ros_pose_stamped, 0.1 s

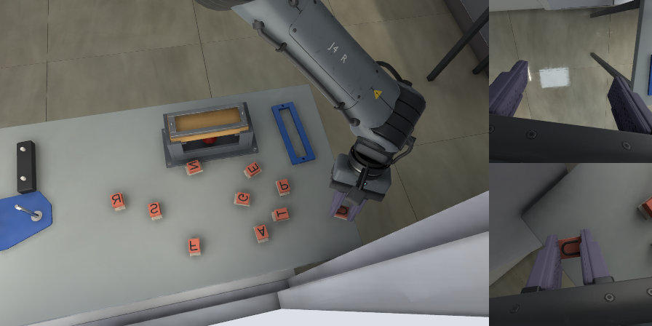R 510 -221 885, 31 -24 -92, -69 -72 -5, 25. L 506 91 1130, 11 -13 -99, -49 -87 6, 94. Base. Camera 564 -507 1536, -33 22 -92, 45 89 5
right_pose: {position: {x: 0.5098, y: -0.2213, z: 0.8847}, orientation: {x: 0.907, y: -0.371, z: 0.194, w: 0.052}}
right_gripper: {position: 0.0248}
left_pose: {position: {x: 0.5060, y: 0.0915, z: 1.1298}, orientation: {x: 0.964, y: -0.251, z: 0.070, w: 0.049}}
left_gripper: {position: 0.0940}
base: {forward: 0.0000, left: 0.0000, turn_left: 0.000}

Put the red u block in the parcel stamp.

right_pose: {position: {x: 0.4908, y: -0.2328, z: 0.8939}, orientation: {x: 0.934, y: -0.304, z: 0.187, w: 0.011}}
right_gripper: {position: 0.0002}
left_pose: {position: {x: 0.5058, y: 0.0916, z: 1.1297}, orientation: {x: 0.964, y: -0.251, z: 0.070, w: 0.048}}
base: {forward: -0.0001, left: 0.0000, turn_left: 0.000}
